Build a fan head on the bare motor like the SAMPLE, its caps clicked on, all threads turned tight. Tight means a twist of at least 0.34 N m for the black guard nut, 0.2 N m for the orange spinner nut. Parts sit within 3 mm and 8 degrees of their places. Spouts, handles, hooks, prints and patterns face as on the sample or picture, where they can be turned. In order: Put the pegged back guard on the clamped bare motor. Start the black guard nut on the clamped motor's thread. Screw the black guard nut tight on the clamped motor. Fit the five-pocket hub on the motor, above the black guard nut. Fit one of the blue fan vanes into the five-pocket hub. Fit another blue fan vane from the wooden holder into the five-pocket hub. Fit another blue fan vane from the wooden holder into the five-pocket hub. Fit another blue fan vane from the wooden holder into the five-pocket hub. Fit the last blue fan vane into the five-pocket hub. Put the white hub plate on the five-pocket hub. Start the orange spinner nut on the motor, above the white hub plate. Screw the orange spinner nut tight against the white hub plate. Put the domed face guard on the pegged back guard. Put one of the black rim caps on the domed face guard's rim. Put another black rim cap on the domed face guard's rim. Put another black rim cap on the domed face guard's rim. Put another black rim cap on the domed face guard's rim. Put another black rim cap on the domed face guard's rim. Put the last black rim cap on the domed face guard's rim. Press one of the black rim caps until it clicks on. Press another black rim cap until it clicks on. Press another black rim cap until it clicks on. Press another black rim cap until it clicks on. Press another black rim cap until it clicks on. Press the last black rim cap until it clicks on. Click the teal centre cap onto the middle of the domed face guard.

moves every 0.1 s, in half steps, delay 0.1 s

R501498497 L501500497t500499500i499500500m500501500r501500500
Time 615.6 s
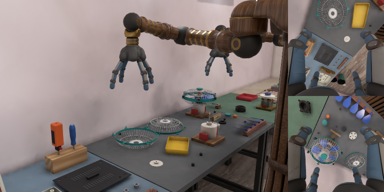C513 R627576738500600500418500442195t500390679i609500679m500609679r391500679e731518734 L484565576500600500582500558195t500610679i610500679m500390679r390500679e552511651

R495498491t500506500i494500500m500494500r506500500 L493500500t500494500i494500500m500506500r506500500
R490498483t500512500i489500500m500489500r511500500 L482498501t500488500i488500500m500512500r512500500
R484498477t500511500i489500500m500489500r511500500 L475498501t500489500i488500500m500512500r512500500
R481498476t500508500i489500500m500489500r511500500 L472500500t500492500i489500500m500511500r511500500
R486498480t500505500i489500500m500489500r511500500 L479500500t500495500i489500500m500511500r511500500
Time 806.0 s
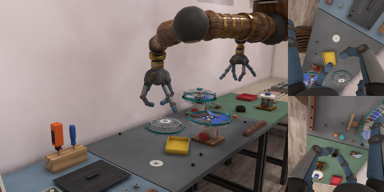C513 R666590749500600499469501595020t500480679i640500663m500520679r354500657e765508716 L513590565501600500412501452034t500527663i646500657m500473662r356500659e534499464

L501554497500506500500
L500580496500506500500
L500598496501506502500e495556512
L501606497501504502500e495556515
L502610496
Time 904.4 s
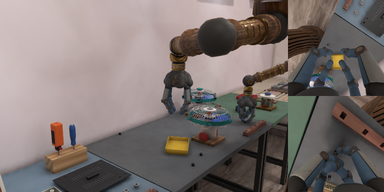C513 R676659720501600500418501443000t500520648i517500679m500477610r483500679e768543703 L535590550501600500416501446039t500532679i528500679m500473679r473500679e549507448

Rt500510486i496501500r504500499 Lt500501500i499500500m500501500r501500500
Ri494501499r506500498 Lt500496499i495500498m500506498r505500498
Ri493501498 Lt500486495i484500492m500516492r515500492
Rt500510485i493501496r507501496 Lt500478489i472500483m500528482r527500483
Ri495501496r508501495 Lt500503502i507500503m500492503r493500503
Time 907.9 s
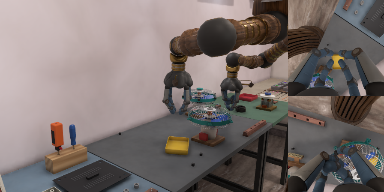C513 R625615650501600500405501468000t500520645i517501680m500477610r486501679e701553720 L535590550501600500416501446029t500525679i524500679m500476679r476500679e549507448

R504500502
hold
hold
hold
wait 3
R504510502
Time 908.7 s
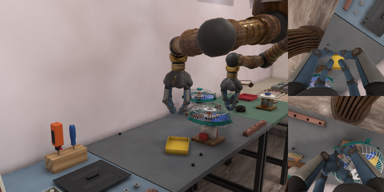C513 R625615650501600500405501468000t500520645i517501680m500477610r486501679e701553720 L535590550501600500416501446029t500525679i524500679m500476679r476500679e549507448

R505518504
R505520501
R503520501
R503518501
R503514501
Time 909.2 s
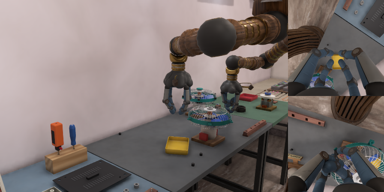C513 R625620651501600500405501468000t500520646i517501680m500476609r486501679e702554719 L535590550501600500416501446029t500525679i524500679m500476679r476500679e549507448

R503508501
hold
hold
Rt500510485i508500500r492500500
Rt500510486
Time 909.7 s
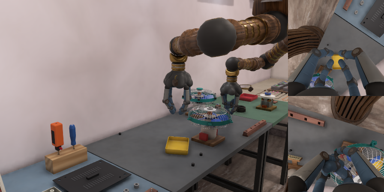C513 R625622651501600500405501468000t500520646i516501679m500477610r486501679e703555719 L535590550501600500416501446029t500525679i524500679m500476679r476500679e549507448

Ri508500500r492500500
Rt500511487i507500501r491500501
Rt500511486i502499500r495499501
Rt500510486r498499501
Rm500497503
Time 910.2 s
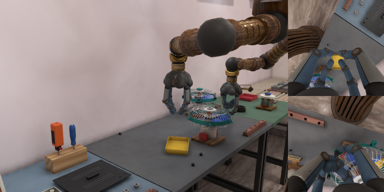C513 R625622651501600500405501468000t500521646i526501680m500477610r474501679e703555719 L535590550501600500416501446029t500525679i524500679m500476679r476500679e549507448

Rr501500500
Rt500510486
hold
Rt500510485
hold
R503496501t500510486
R505484504500502500500
R507470517501504502500t500510487
R516468551500510504500
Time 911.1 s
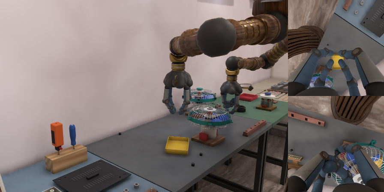C513 R626618652500600501405501469000t500520647i525500679m500476609r475500679e704554720 L535590550501600500416501446029t500525679i524500679m500476679r476500679e549507448

R526474584500518504500
R533492608500522504500t500511485
R537510618500524504500
R536522620501524506500t500511485m500498504
R533526620501524506500e598482482
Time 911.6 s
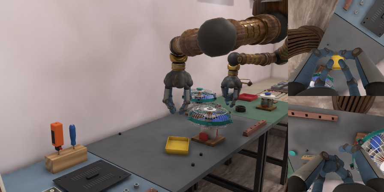C513 R633617677497600501401497487000t500520647i525500679m500477609r475500679e727548720 L535590550501600500416501446029t500525679i524500679m500476679r476500679e549507448

R533528620501526506500e586484480
R535530619501526506500t500510486
R534532617501524506500
R531536616501524506500
R528548611500522507500
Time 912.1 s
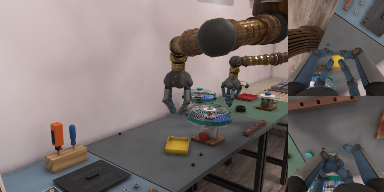C513 R642627713491600502401491512000t500520648i525500679m500476609r475500679e752545712 L535590550501600500416501446029t500525679i524500679m500476679r476500679e549507448

R525562601500520507500
R517578580501516506500e503528482
R507584556502512503500t500511486
R498570529t500510486
R496546509503502501500
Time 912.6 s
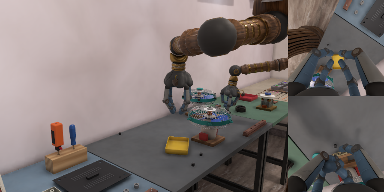C513 R646645733488599502404487525000t500520647i525500679m500476609r475500679e754551708 L535590550501600500416501446029t500525679i524500679m500476679r476500679e549507448

R497522499
Rt500510487
hold
hold
Rt500511485
hold
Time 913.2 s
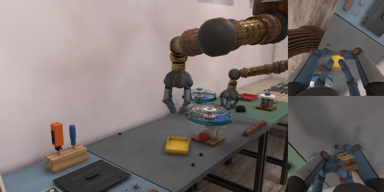C513 R645649733487599503404487525000t500520647i525500679m500476609r475500679e752554707 L535590550501600500416501446029t500525679i524500679m500476679r476500679e549507448

R499500498t500511485
R500498496
hold
Rt500510486
Rm500498504
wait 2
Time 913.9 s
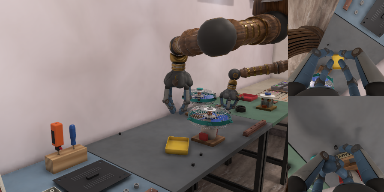C513 R645649733487599503404487525000t500521646i525500679m500476609r475500679e752554707 L535590550501600500416501446029t500525679i524500679m500476679r476500679e549507448

hold
hold
Rt500510486
Rt500510486
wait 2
R500510500t500510487
R498522501
R497534502
R496540500
R498534501
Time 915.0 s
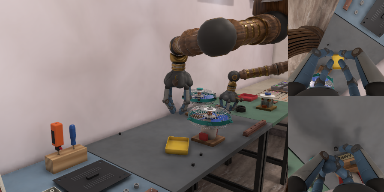C513 R644655733487599503404487525000t500520647i525500679m500476609r475500679e750558706 L535590550501600500416501446029t500525679i524500679m500476679r476500679e549507448

R500520500t500510485
R502508499
R501502497
Rt500510486
Rt500510487
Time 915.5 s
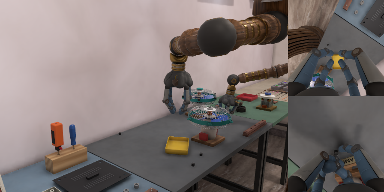C513 R644659733487599503404487525000t500520646i525500679m500476609r475500679e749559706 L535590550501600500416501446029t500525679i524500679m500476679r476500679e549507448

Ri492500500r508500500
hold
Ri492500500r508500500
Ri492500499r505500500
Rt500510485i496500499r503500499
Ri497500499r503500499
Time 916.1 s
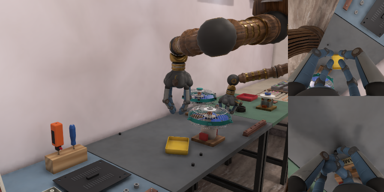C513 R644659733487599503404487525000t500520646i516500680m500476609r483500680e749559706 L535590550501600500416501446029t500525679i524500679m500476679r476500679e549507448

Rt500510486i497500498r505500498
Ri496500497r506500497
Rt500510487i495500497r508499497
Ri494500497r508499496
Rt500510486i493500497r509499496
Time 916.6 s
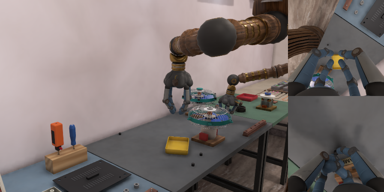C513 R644659733487599503404487525000t500521646i516500679m500477609r485500679e749559706 L535590550501600500416501446029t500525679i524500679m500476679r476500679e549507448

Ri492500497r508500495
hold
R502498499
R502490499
R502480499
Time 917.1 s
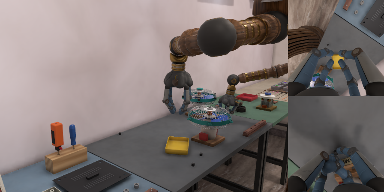C513 R644659733487599503404487525000t500521646i516500680m500476608r486499679e749559706 L535590550501600500416501446029t500525679i524500679m500476679r476500679e549507448

R505456497e507476512
R505434492500496500500e513464518
R496410481502484499500e506450526
R483396468502470496500
R464402454503452494500
